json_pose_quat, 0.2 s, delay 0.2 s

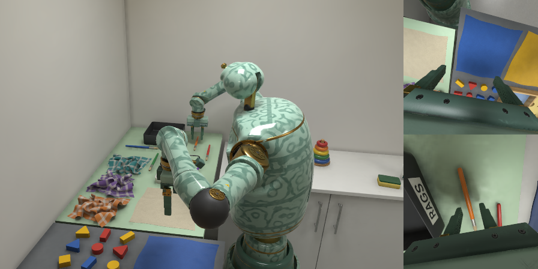R 385 -552 42, -1 1 -100, -100 -6 1, 39. L 329 296 203, 0 0 -100, -1 100 0, 110. Base. Camera 110 1235 857, 13 -91 -40, -99 -15 3
{"right": {"position": [0.385, -0.552, 0.042], "rotation": [0.000, -0.729, 0.684, 0.006], "gripper": 0.039}, "left": {"position": [0.329, 0.296, 0.203], "rotation": [0.000, 0.004, -1.000, 0.000], "gripper": 0.110}, "base": [0.000, 0.000, 0.000]}

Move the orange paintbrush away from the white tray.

{"right": {"position": [0.386, -0.552, 0.021], "rotation": [0.001, -0.729, 0.684, 0.003]}}
